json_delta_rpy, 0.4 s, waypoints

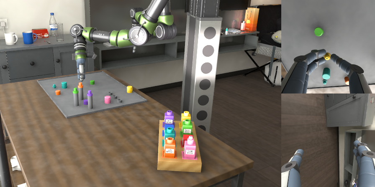R 225 -541 119, 26 -58 -77, 31 -71 63, 126, tips 0 -75 146, 12 74 147, -12 74 147. L 540 44 58, 1 -6 -100, -11 99 -6, 10, tips 0 14 145, 12 -14 146, -12 -12 146. Base. Camera 431 1627 574, -12 -92 -36, -99 12 2

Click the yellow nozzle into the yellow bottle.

{"right": {"position": {"x": 0.0, "y": 0.5, "z": 0.4}, "rotation": {"roll": -0.1, "pitch": 0.0, "yaw": 0.0}}, "left": {"position": {"x": -67.5, "y": 116.5, "z": 18.8}, "rotation": {"roll": 0.1, "pitch": 0.2, "yaw": -0.4}, "grip": 0.00, "thumb": {"thumb_x": 0.0, "thumb_y": -7.0, "thumb_z": -3.0}, "index": {"index_x": 0.0, "index_y": 5.2, "index_z": -1.7}, "middle": {"middle_x": 0.0, "middle_y": 5.3, "middle_z": -1.9}}, "base": {"forward": 0.2, "left": -0.1, "turn_left": -0.1}}
